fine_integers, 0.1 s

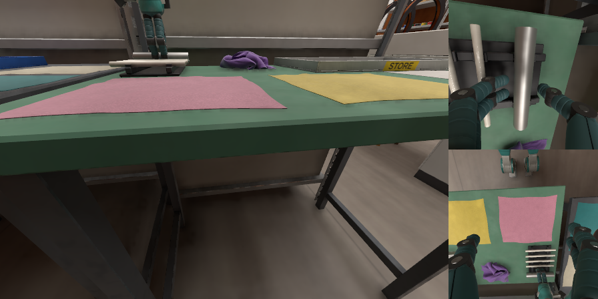R 372 10 265, 0 0 -100, 0 100 0, 126, tips 0 -75 146, 12 74 147, -12 74 147. L 737 82 37, 23 -1 -97, 97 0 23, 42, tips 0 30 145, 12 -29 146, -12 -29 146. Base. Head -9 31. Camera 181 -13 45, 84 -13 -52, -15 -99 0
37185,1038,26507,15,-31406,-28,12610,0,-7489,14559,1152,7363,14674,-1152,7363,14674,73696,8178,3698,20975,20982,2322,4164,0,2995,14533,1151,-2879,14628,-1152,-2879,14628,0,0,0,-1491,5485

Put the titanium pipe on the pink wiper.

37172,1021,26488,15,-31405,-29,12610,0,-7487,14560,1151,7360,14675,-1151,7360,14675,73777,8169,3344,20975,20986,2326,4217,0,2996,14536,1152,-2928,14626,-1151,-2927,14626,-13,-12,1,-1490,5480
